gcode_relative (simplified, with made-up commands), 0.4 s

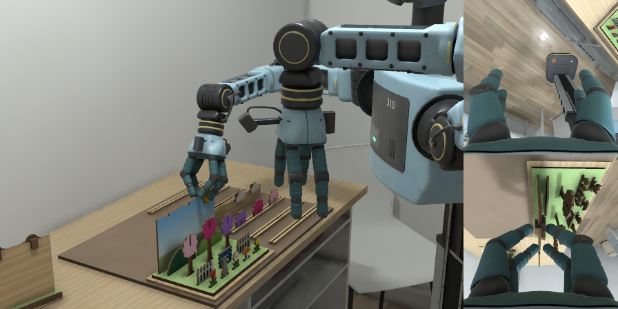R 477 -191 156, 19 34 -92, -80 59 5, 17, tips 19 -18 130, 19 15 131, -19 11 131, -19 -10 131. L 363 305 335, 0 0 -100, 0 -100 0, 112, tips 19 66 131, 19 -66 131, -19 -66 131, -19 66 131. Base. Camera 569 1188 676, -11 -95 -30, -99 12 -1

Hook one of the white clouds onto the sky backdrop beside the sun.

T1 G91 G1 X-0.5 Y-1.9 Z19.5 A0.0 B0.0 C0.0 S31.4
T1 M100 (thumb) 0.2 1.1 1.1
T1 M100 (index) 0.0 1.3 0.0
T1 M100 (middle) 0.0 2.1 -0.1
T1 M100 (ring) 0.0 -2.7 -0.1
